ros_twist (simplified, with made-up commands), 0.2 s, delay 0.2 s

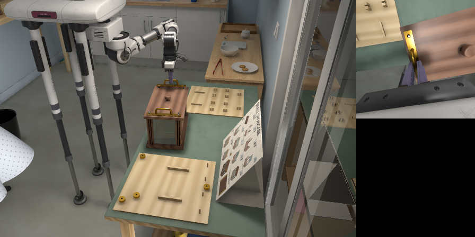R 555 -73 243, 2 0 -100, 10 -99 0, 9. Base. Camera 916 -1517 965, -18 82 -55, 98 21 -1

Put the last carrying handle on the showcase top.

twist: {linear: {x: -0.005, y: -0.001, z: -0.038}, angular: {x: 0.00, y: 0.00, z: 0.00}}
gripper: {position: 0.000}
cmd_vel: {linear: {x: 0.000, y: 0.000}, angular: {z: 0.00}}
